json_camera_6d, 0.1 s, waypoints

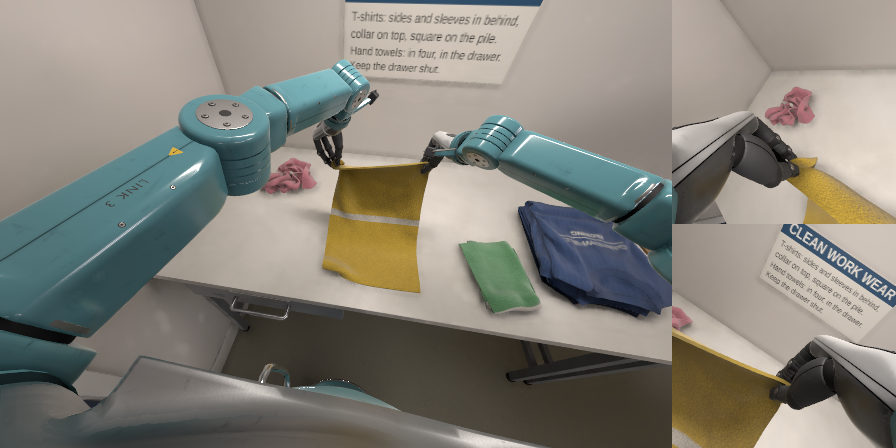R 238 -155 603, -16 40 90, 17 -89 43, 0, tips 15 37 125, 21 47 125, 4 48 126. L -8 -181 639, 21 67 71, 77 33 -55, 0, tips 16 -35 124, 22 -49 125, 5 -48 126. Base. Head 10 50. Camera 1438, 0 -64 -77
{"right": {"position": [0.238, -0.155, 0.603], "rotation": [-0.973, -0.219, -0.071, 0.169, -0.888, 0.428], "gripper": 0.000, "thumb": [0.015, 0.037, 0.125], "index": [0.021, 0.047, 0.125], "middle": [0.004, 0.048, 0.126]}, "left": {"position": [-0.008, -0.181, 0.639], "rotation": [0.601, -0.662, 0.447, 0.770, 0.330, -0.547], "gripper": 0.000, "thumb": [0.016, -0.035, 0.124], "index": [0.022, -0.049, 0.125], "middle": [0.005, -0.048, 0.126]}, "base": [0.000, 0.000, 0.000], "head": [0.176, 0.873]}

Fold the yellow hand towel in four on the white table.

{"right": {"position": [0.238, -0.156, 0.601], "rotation": [-0.973, -0.220, -0.070, 0.170, -0.888, 0.428], "gripper": 0.000, "thumb": [0.020, 0.075, 0.105], "index": [0.017, 0.024, 0.112], "middle": [0.005, 0.034, 0.118]}, "left": {"position": [-0.010, -0.182, 0.638], "rotation": [0.596, -0.661, 0.455, 0.774, 0.324, -0.543], "gripper": 0.000, "thumb": [0.020, -0.073, 0.106], "index": [0.018, -0.023, 0.111], "middle": [0.005, -0.034, 0.118]}, "base": [0.000, -0.001, 0.000], "head": [0.175, 0.873]}
